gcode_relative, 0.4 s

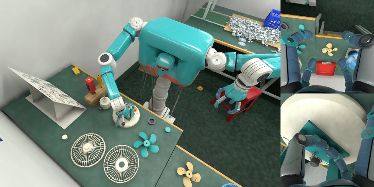R 445 -62 33, -27 -1 -96, 1 -100 1, 6, tips 0 -10 111, 90 0 114, 0 10 111, -90 0 113. L 262 397 367, -1 0 -100, -79 61 0, 72, tips 0 42 123, 43 0 123, 0 -43 123, -43 0 123. Base. Camera 833 255 901, -55 -31 -78, -57 82 8

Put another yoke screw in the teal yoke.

T1 G91 G1 X-1.0 Y-0.2 Z-1.7 A0.0 B0.0 C0.0 S2.4
T1 M100 (ring) 1.1 0.0 1.1
T2 G91 G1 X0.0 Y0.0 Z0.0 A0.0 B0.0 C0.0 S71.3
